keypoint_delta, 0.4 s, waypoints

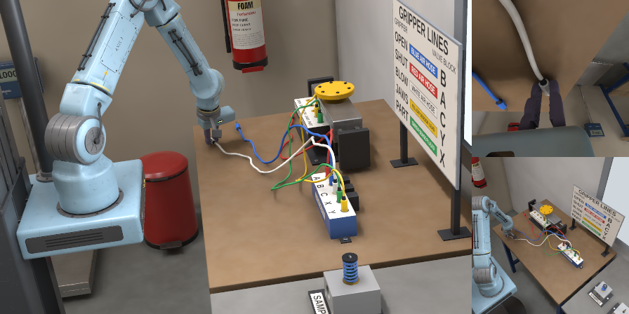R -175 849 1916, -10 97 22, -88 1 -47, 13. Camera 870, -5 43 90, 99 11 0

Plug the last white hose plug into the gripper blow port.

R492465505528500483555505490
